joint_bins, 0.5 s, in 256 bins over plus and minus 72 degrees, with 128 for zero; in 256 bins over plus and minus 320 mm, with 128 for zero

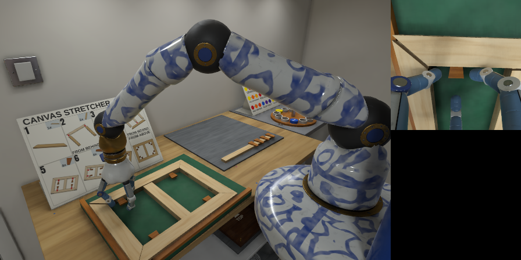R joints -43 58 -12 76 13 48 146, 515 336 840, 0 0 -100, -46 -89 0, 49, tips 0 -33 147, 28 16 147, -27 16 147. Torso joints 571. Base. Camera -52 533 1325, 69 -59 -42, -66 -75 -2

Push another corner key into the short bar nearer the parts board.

132 122 132 128 122 133 108 128 128 126 128 129 129 128 127 129 128 128 128 128 128
